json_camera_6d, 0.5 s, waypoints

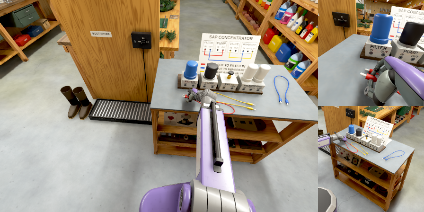R 186 -49 965, -47 44 76, 32 -72 61, 0, tips 18 36 104, 19 61 104, 7 32 74, -8 28 68, -17 30 59. Base. Camera 1583, 0 -65 -76
{"arm": {"position": [0.186, -0.049, 0.965], "rotation": [-0.819, -0.539, -0.199, 0.324, -0.719, 0.614], "gripper": 0.000, "thumb": [0.018, 0.036, 0.104], "index": [0.019, 0.061, 0.104], "middle": [0.007, 0.032, 0.074], "ring": [-0.008, 0.028, 0.068], "little": [-0.017, 0.030, 0.059]}, "base": [0.000, 0.000, 0.000]}

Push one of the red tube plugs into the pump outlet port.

{"arm": {"position": [0.193, -0.051, 0.964], "rotation": [-0.811, -0.555, -0.186, 0.349, -0.712, 0.609], "gripper": 0.001, "thumb": [0.018, 0.045, 0.099], "index": [0.020, 0.052, 0.099], "middle": [0.007, 0.032, 0.070], "ring": [-0.008, 0.028, 0.063], "little": [-0.017, 0.031, 0.058]}, "base": [0.000, -0.001, 0.000]}
